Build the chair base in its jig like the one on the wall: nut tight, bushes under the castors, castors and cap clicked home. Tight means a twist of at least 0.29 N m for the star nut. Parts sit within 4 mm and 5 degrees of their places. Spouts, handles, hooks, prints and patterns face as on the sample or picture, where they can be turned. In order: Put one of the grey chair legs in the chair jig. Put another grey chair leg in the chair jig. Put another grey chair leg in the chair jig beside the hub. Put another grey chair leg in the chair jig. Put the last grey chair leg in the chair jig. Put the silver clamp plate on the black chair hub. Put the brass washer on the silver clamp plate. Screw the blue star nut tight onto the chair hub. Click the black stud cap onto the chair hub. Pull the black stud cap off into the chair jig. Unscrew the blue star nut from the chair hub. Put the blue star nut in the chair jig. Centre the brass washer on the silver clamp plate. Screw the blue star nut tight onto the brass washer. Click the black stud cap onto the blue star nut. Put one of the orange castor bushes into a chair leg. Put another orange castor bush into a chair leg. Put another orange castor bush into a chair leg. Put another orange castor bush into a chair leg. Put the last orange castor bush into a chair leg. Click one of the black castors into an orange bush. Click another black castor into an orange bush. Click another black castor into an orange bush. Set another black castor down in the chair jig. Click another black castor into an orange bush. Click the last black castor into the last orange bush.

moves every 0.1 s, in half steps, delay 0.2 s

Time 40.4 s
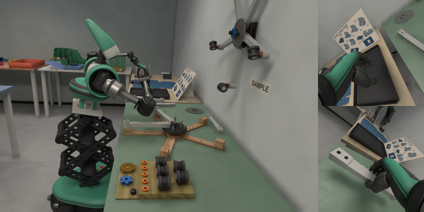C518 R482622674503598517516482597025t516526624i521566625m504566625r488565622l473563609e488603562 L467597749500600499403499476045t515483625i521423626m504424625r487423622l472421609e359558741

R558454412500506500500
R562478405500508500500
R565492402500508500500
R564498400498508501500
R564498400498508501500e457476410
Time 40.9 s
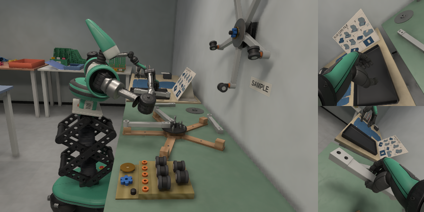C518 R492606657504598518520482596025t516525624i521566625m504566625r487565622l473563609e487595545 L467597749500600499403499476045t515483625i521423626m504424625r487423622l472421609e359558741

R564500400498508501500e455472417
R565500402500508500500e453470424
R563500402500508500500
R565498402500508500500
R563498402498508501500
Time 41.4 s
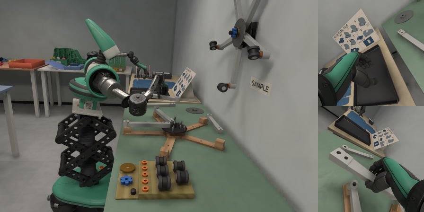C518 R508606632505598517526482595025t515525624i521566625m504566625r487565622l473563609e476589523 L467597749500600500403500476045t515483625i521423626m504424625r487423622l472421609e359558741

R562498400498508501500
R563498402500508500500
R565500402499508498500
R565500402498508499500
R562498400498510501500
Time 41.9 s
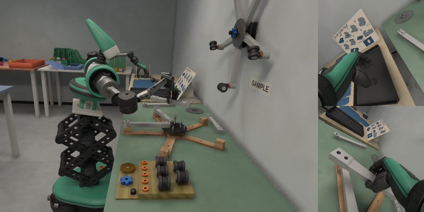C518 R524606606506598516533483593025t515525624i521566625m504566625r487565622l473563609e465583511 L467597749500600499403499476045t515483625i521423626m504424625r487423622l472421609e359558741

R562498400500510500500
R563498402500508500500
R563498402498508501500
R563498402498508501500e510502507
R563500402499508498500e518504511
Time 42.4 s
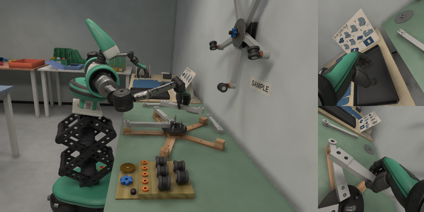C518 R540606581508598516540483590025t515525624i521566625m504566625r487565622l473563609e461579508 L467597749500600499403499476045t515483625i521423626m504424625r487423622l472421609e359558741

R563502402499508498500e524510518
R562514405498508501500e530512525
R560528407498508501500e534514530
R551546425498506499500
R533562451499504498500
